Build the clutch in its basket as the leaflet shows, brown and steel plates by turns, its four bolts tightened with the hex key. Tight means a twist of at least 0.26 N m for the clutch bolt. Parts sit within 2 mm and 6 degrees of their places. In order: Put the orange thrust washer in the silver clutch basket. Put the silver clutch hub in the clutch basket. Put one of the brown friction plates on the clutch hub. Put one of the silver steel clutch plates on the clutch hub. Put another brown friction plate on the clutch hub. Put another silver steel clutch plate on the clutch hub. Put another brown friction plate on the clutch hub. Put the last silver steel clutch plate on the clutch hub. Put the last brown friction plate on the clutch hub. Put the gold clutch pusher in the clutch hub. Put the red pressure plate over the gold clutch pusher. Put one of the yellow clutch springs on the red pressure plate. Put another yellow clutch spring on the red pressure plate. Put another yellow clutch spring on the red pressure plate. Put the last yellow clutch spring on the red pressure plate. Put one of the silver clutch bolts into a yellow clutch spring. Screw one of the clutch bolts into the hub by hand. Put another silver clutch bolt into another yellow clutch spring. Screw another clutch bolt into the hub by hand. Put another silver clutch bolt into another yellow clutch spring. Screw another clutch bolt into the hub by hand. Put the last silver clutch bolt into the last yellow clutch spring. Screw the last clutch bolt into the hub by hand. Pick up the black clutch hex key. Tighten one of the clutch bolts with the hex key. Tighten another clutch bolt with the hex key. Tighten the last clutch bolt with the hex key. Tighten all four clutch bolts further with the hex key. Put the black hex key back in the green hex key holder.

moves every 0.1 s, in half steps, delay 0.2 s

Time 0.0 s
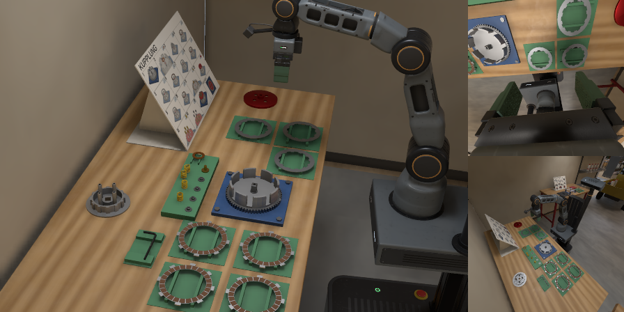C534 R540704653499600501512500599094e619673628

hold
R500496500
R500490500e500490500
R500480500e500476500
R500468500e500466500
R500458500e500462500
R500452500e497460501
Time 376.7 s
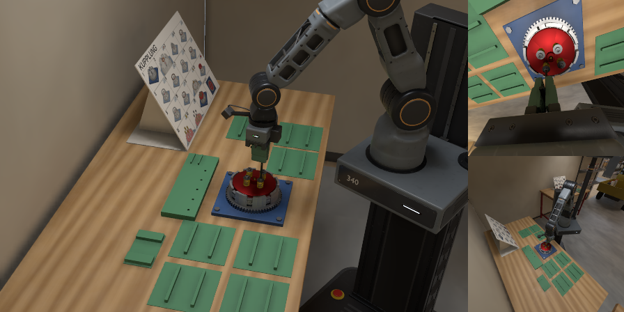C534 R524735593500600500536500593004e582624599

hold
hold
R500500500500492500500
R500500500500486500500
R500500500500490500500
R500498500
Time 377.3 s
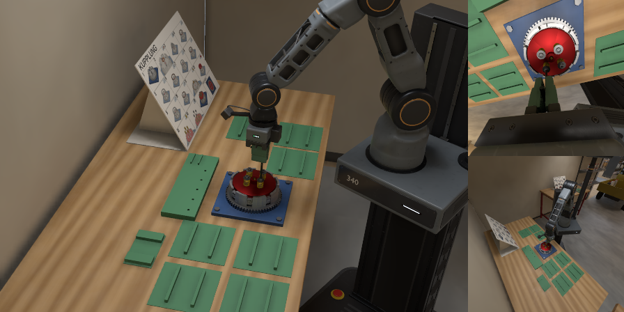C534 R524735593499600499529501596004e582624599

R498488499503498499500
R496480499503494499500
R492484499500472500500
R487492502498446499500
R480496503498422499500
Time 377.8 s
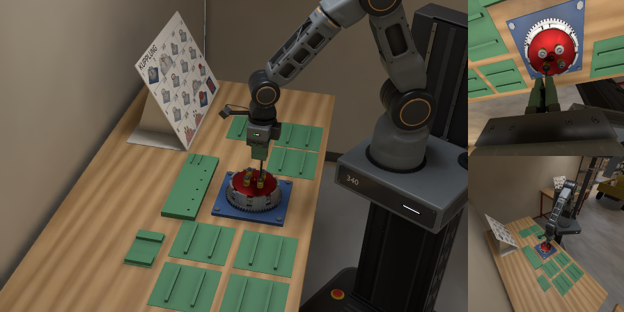C534 R524733592500600501524500597004e584624599

R477498500500406500500
R475498499500404500500
R477500500500408500500
R480500501500428500500
R487498502500450500500
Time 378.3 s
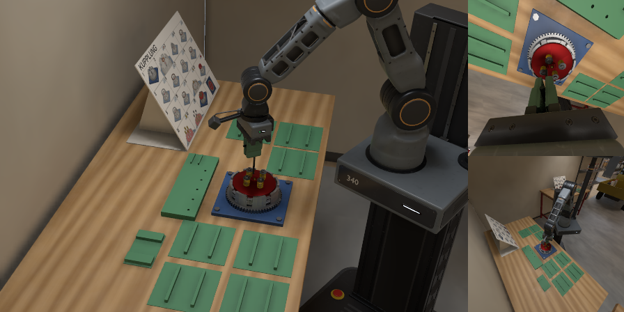C534 R518732593500600500446500584004e580625599

R494498500500474500500
hold
hold
hold
hold
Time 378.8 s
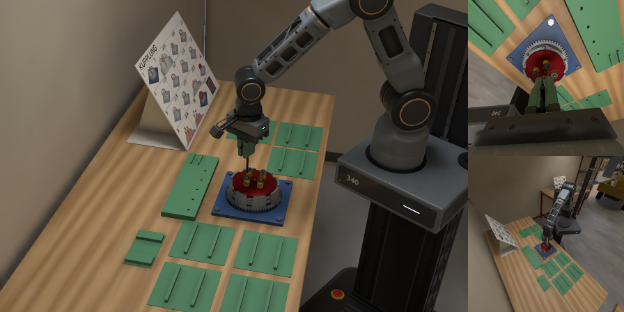C534 R515732593500600501422500563004e579626599

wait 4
R500504500500498500500
R500508500500496500500
R502510501500494500500
R502510501500494500500
R500512500
R500512500
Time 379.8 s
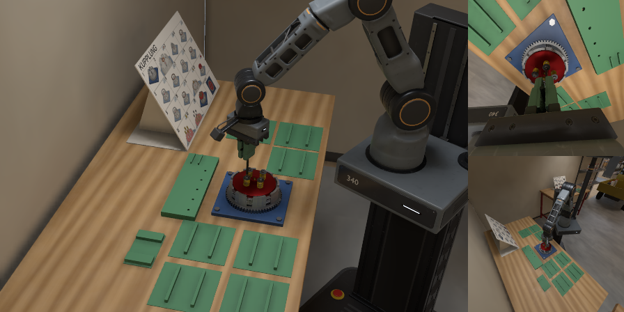C534 R516733593500600501420500560004e578626599

R500510500
R500510500
R500508500
R500500500
hold
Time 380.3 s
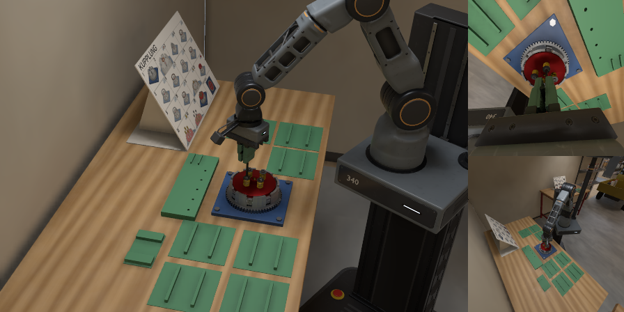C534 R515735593500600501420500560004e576627599

hold
hold
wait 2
R499500502500512500500
R499500502500524500500
R499500502500530500500
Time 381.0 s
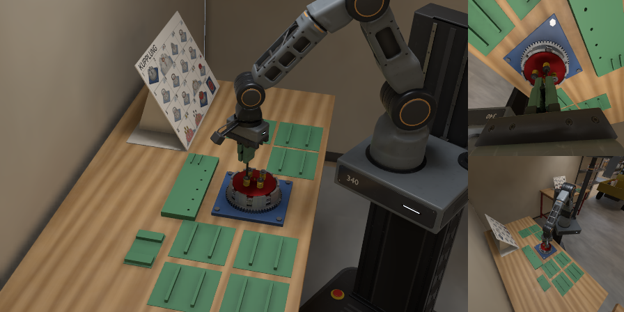C534 R515735593500600501420500561004e576627599

R499500502500528500500
R499500502500518500500
hold
hold
R499500502500522500500
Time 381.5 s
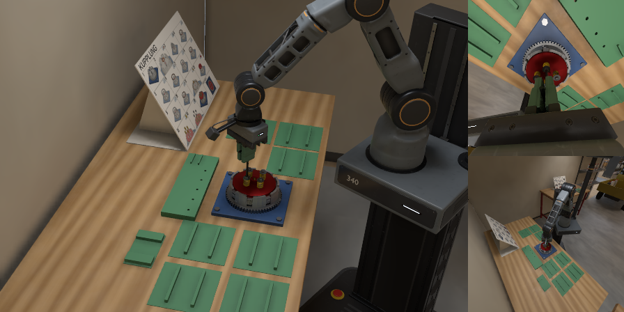C534 R515735593500600500434500575004e576627599

R499500502500540500500
R499500502502546501500
R499500504500548500500
R499500502500548500500
R499500502500546500500
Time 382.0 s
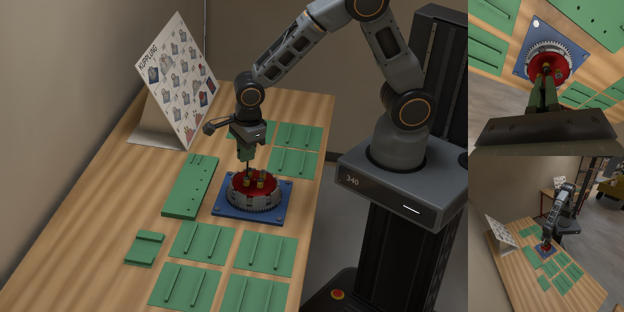C534 R515735593500600500456499590004e576627599

R499500502500536500500
R500500500500492500500
hold
hold
R500500500
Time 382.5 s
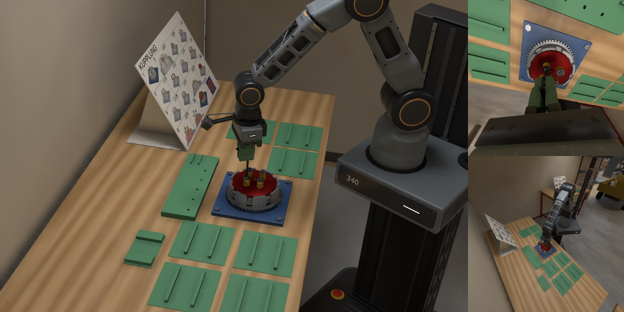C534 R515735594500600500472500596004e576627599

hold
R500500500500498500500
R500500500500490500500
R500500500500486500500
hold
R500496500
R500488500
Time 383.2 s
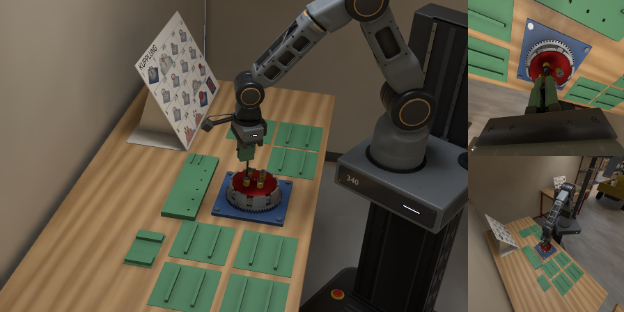C534 R515735594500600500466500594004e576627599

R503482503
R516484510500504500500
R528490517500508500500
R538496524500514500500
R541498528501516498500
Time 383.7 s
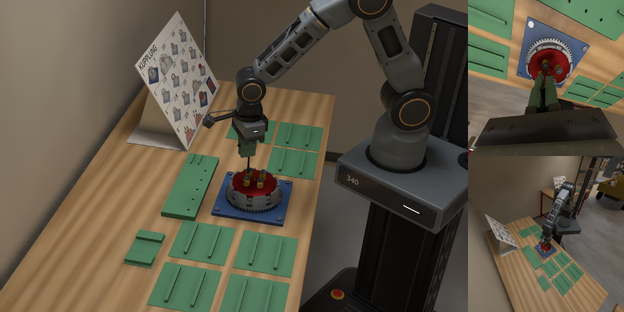C534 R517732595500600500467500595004e581625600

R534498523501512498500
R524498515500508500500
hold
hold
R500500500
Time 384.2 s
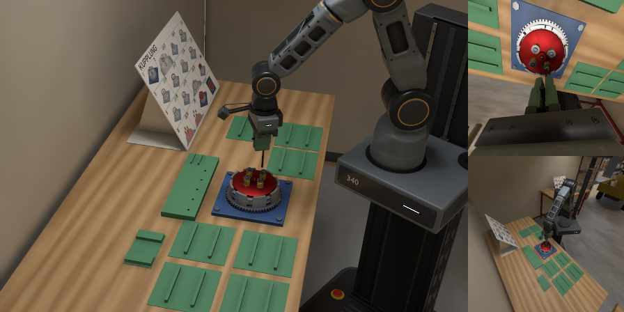C534 R526732601500600500477500597004e586622602

hold
hold
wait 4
R500502500
R500506500
R500510500500498500500
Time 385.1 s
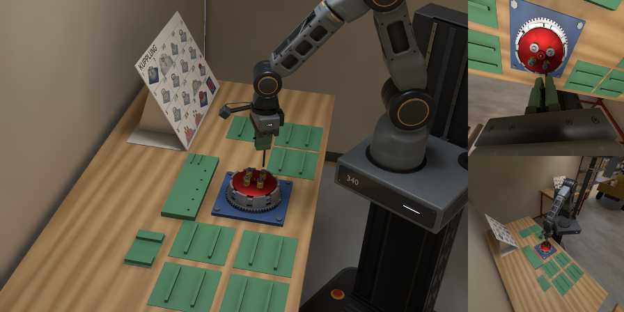C534 R526732601500600500478500597004e586622602

R500510500500496500500
R500510500
R500512500
R500512500
R500510500
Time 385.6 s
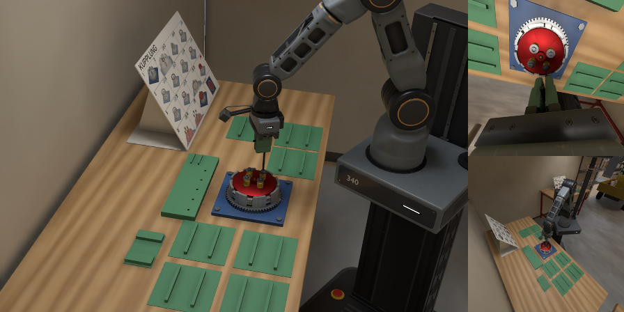C534 R526734601500600500476500597004e585623602

R500506500
R500500500
hold
hold
hold
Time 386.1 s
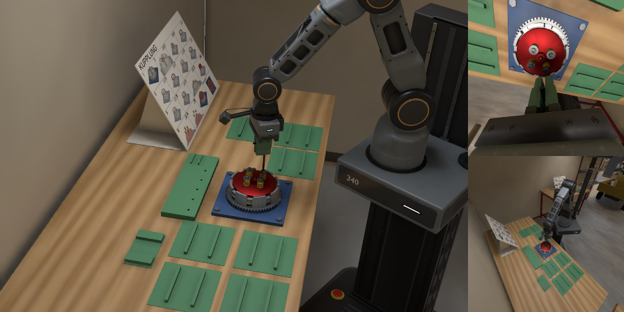C534 R526735601500600500476500597004e584623602

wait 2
R500500500500502500500
R500500500500512500500
R499500502500524500500
R499500502500528500500
R499500502500528500500
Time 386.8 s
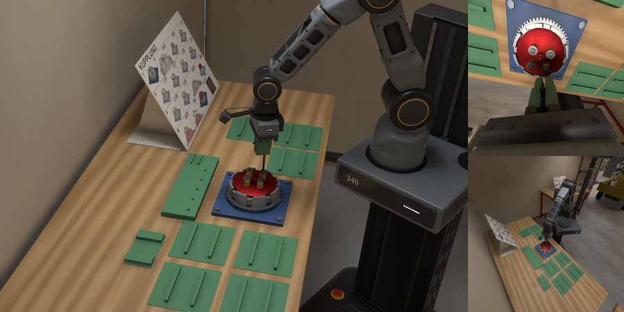C534 R526735601500600500485500599004e584623602

R499500502500520500500
hold
hold
R498500499503520499500
R500500500503540499500
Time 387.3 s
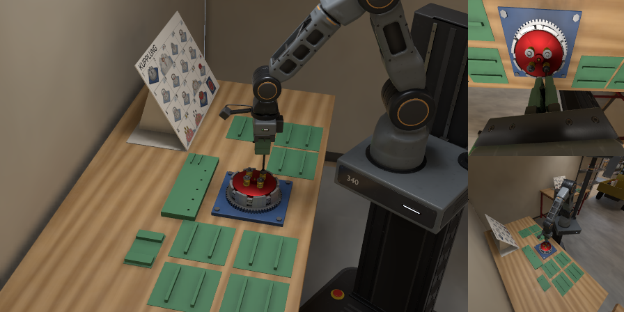C534 R526735601500600500498500600004e584623603

R499500502500546500500
R501500503499548502500
R501500503500548500500
R501500503500546500500
R499500502500536500500
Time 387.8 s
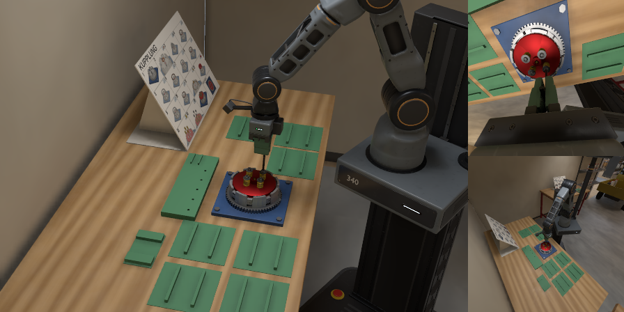C534 R526735602500600500533500595004e583624603

R499500502500526500500
R499500502500520500500
R499500502500518500500
R499500502500518500500
R500500500500498500500
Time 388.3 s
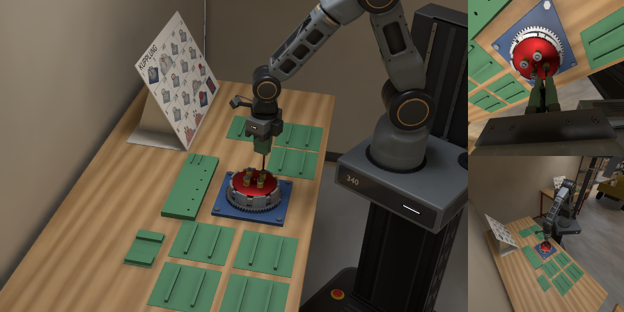C534 R526735602501600500556500583004e583624603

hold
hold
R500500500500498500500
hold
R500500500500496500500
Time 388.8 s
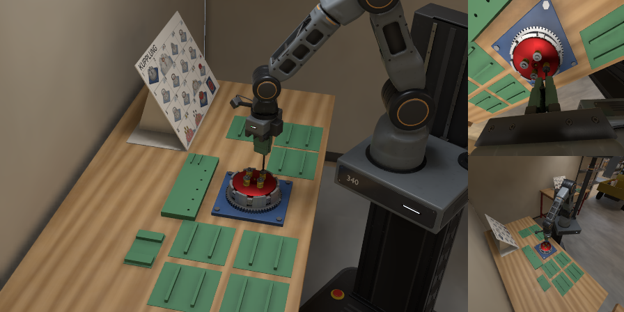C534 R526735602501600500556500583004e583624603

R500500500500488500500
R500500500500486500500
hold
R500494500
R498484499
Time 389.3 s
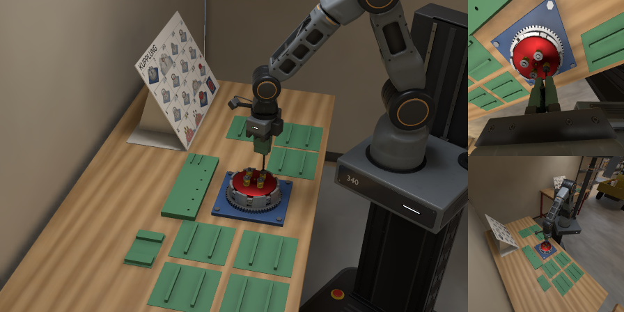C534 R526735602501600500549500587004e583624603

R494480500500490500500
R485486501500472500500
R475494504500454500500
R464498504500440500500
R466498505499438502500
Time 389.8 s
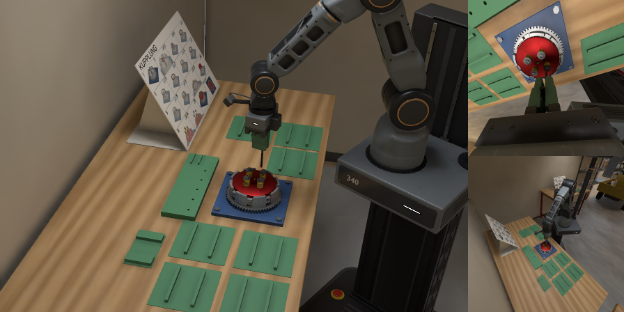C534 R524732602501600500536500593004e585623603

R475498504499452502500
R482498502500470500500
R491500501500486500500
hold
hold
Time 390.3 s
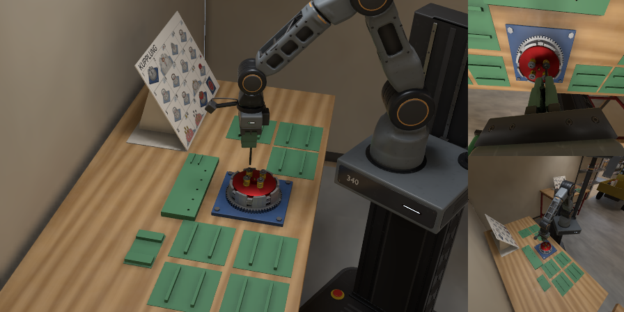C534 R517732603500600500493500600004e580625603

hold
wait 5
R500502500
R500506500500502500500
R500510500500504500500
R502512501500504500500
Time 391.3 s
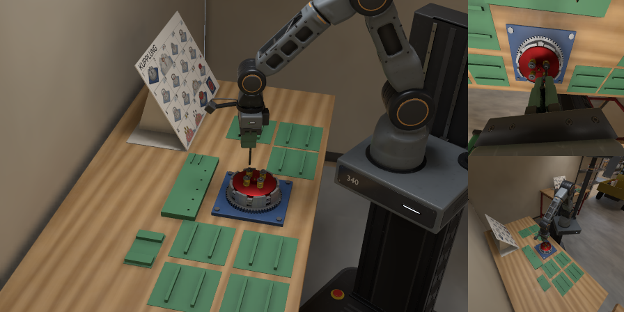C534 R517732603500600500493500600004e579625603

R502512501500504500500
R500510500
R500510500
R500510500
R500506500
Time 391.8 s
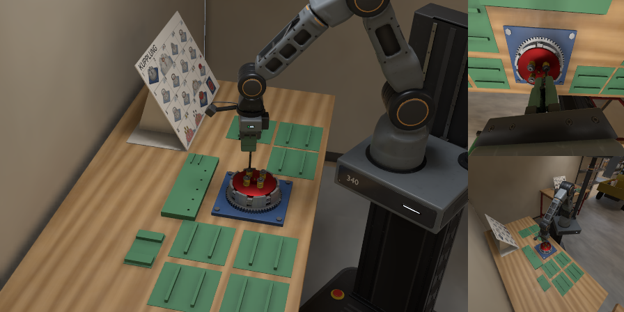C534 R517735603500600500496500600004e578626603

R500500500
hold
hold
hold
hold
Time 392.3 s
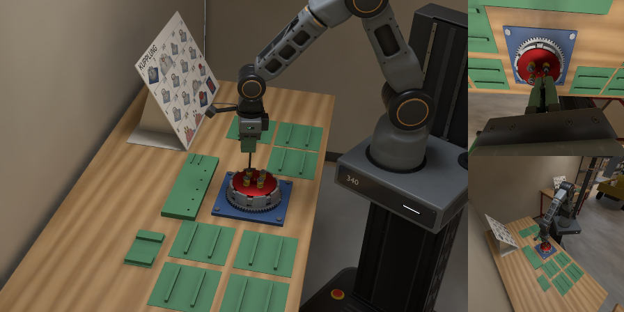C534 R517735603500600500496500600004e578626603

hold
R500500500500512500500
R500500500500524500500
R501500503500530500500
R501500503500528500500
R500500500500518500500
R500500500
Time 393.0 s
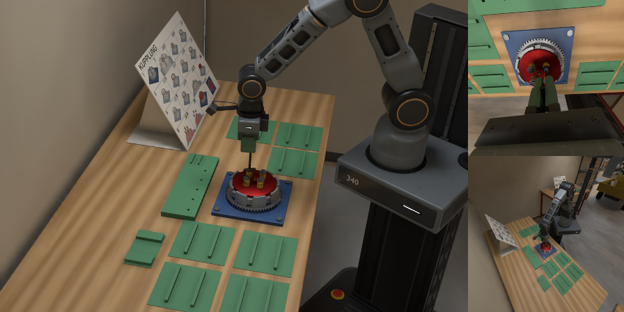C534 R517735603500600500511500599004e578626603

hold
hold
R500500500500520500500
R501500503500540500500
R501500503500546500500
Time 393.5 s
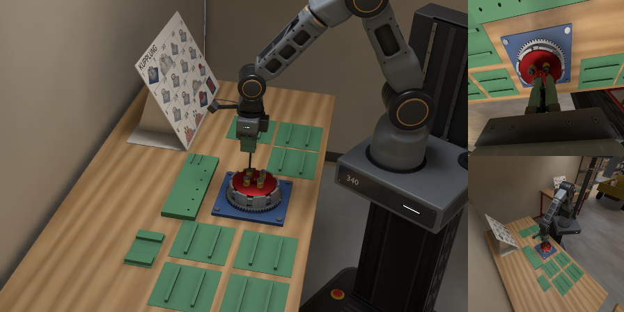C534 R517735603500600500520500598004e578626603

R501500503500546500500
R499500502501546498500
R501500503501546498500
R500500500500498500500
hold
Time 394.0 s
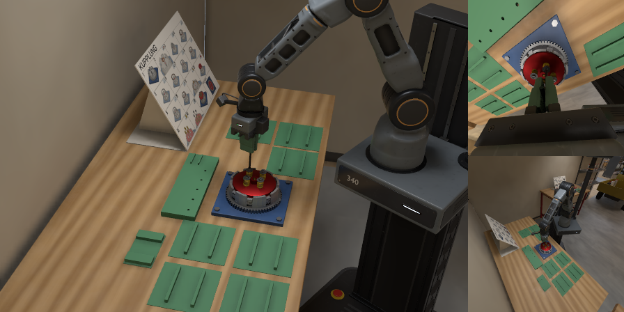C534 R517735604501600500561500579004e578626604

hold
hold
hold
R500500500500492500500
R500500500500486500500
R500500500500490500500
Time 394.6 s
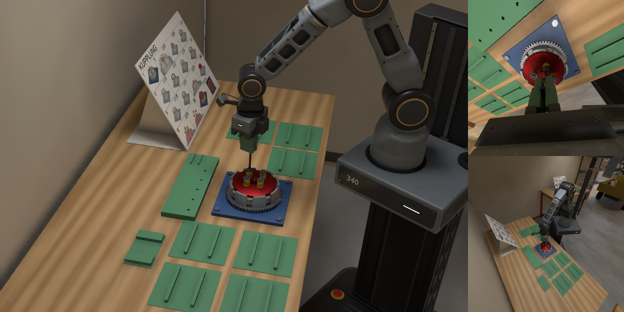C534 R517735604500600500554500584004e578626603

R500498500
R500490500
R501482498500498500500
R507484488500492500500
R515490476500484500500
